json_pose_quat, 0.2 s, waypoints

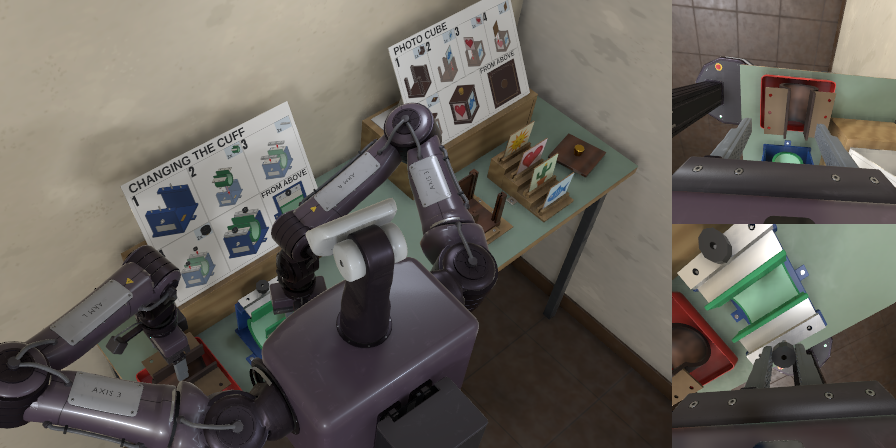R 353 -83 164, 0 0 -100, -41 -91 0, 28. L 377 198 261, 0 0 -100, 100 5 0, 80. Base. Camera -400 411 1572, 50 -39 -77, -59 -80 2
{"right": {"position": [0.353, -0.083, 0.164], "rotation": [0.001, -0.978, 0.210, 0.002], "gripper": 0.028}, "left": {"position": [0.377, 0.198, 0.261], "rotation": [0.000, -0.690, -0.723, 0.001], "gripper": 0.080}, "base": [0.000, 0.000, 0.000]}

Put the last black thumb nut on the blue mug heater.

{"right": {"position": [0.352, -0.084, 0.150], "rotation": [0.002, -0.977, 0.212, 0.001], "gripper": 0.020}, "left": {"rotation": [0.000, -0.689, -0.724, -0.001]}}
